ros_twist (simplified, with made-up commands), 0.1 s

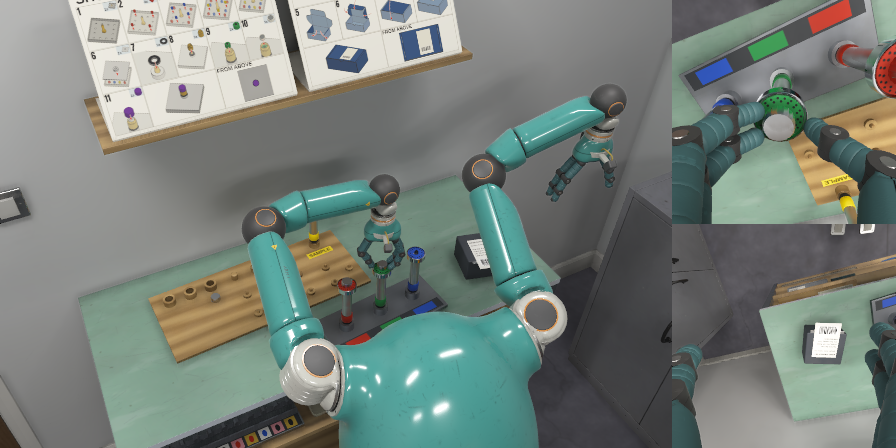R 341 -490 405, 0 0 -100, 0 100 0, 126, tips 0 -75 146, 12 74 147, -12 74 147. L 428 -33 197, 0 -1 -100, 18 98 -1, 30, tips 0 24 145, 12 -23 147, -12 -23 147. Base. Camera -671 374 1376, 72 -19 -67, -26 -96 -1

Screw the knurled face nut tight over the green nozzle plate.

right_twist: {linear: {x: 0.000, y: 0.000, z: 0.000}, angular: {x: 0.00, y: 0.00, z: 0.00}}
right_gripper: {position: 0.126}
right_thumb: {thumb_x: 0.000, thumb_y: 0.000, thumb_z: 0.000}
right_index: {index_x: 0.000, index_y: 0.000, index_z: 0.000}
right_middle: {middle_x: 0.000, middle_y: 0.000, middle_z: 0.000}
left_twist: {linear: {x: 0.000, y: 0.000, z: 0.000}, angular: {x: 0.00, y: 0.00, z: -0.17}}
left_gripper: {position: 0.020}
left_thumb: {thumb_x: 0.000, thumb_y: 0.000, thumb_z: 0.000}
left_index: {index_x: 0.000, index_y: 0.000, index_z: 0.000}
left_middle: {middle_x: 0.000, middle_y: 0.000, middle_z: 0.000}
cmd_vel: {linear: {x: 0.000, y: 0.000}, angular: {z: 0.00}}
